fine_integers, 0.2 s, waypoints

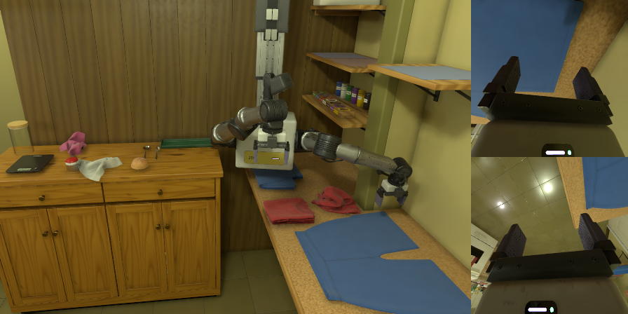R 621 14 412, 0 0 -100, 0 100 0, 94. L 360 557 124, -13 -3 -99, -21 98 0, 94. Base. Camera 1749 -24 891, -92 -7 -39, -8 100 2
62083,1414,41160,15,31401,9,9400,36043,55717,12351,3191,-29886,221,9400,0,0,0

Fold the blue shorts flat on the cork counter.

61963,1707,40460,563,31396,8,9000,35901,55727,12251,3192,-29887,220,8800,-2,9,-1
